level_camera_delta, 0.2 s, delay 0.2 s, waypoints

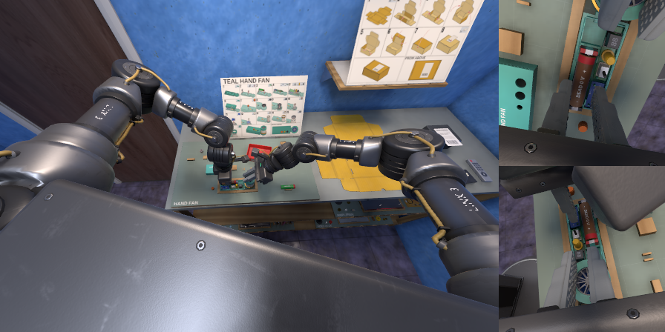R -13 627 321, -70 71 -4, -6 0 100, 13. L -95 661 327, 0 100 0, 6 0 -100, 22. Base. Head 15 59. Camera 724, 0 86 52, 100 0 0

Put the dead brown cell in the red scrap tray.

R500505502 L500514501500500500500 B500500500
